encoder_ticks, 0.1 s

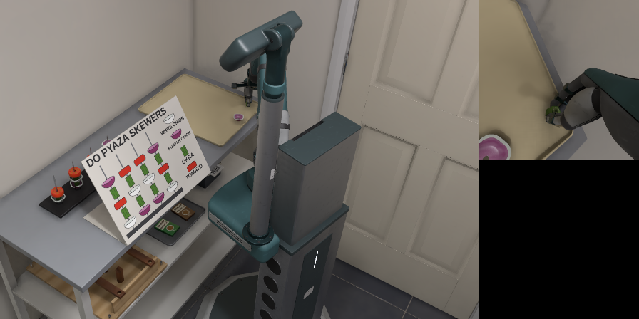R joints 41 38 104 1 0, 525 -379 27, 0 0 -100, 76 -65 0, 11, tips 15 33 125, 21 60 126, 4 58 126. Torso joints 567. Base. Camera -736 985 1345, 52 -55 -66, -70 -72 5
2510,2484,3232,2054,2049,11,15,33,125,21,60,126,4,58,126,567,0,0,2048

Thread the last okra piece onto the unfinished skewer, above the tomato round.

2511,2483,3232,2056,2049,0,16,39,123,21,57,125,5,57,125,567,0,0,2048
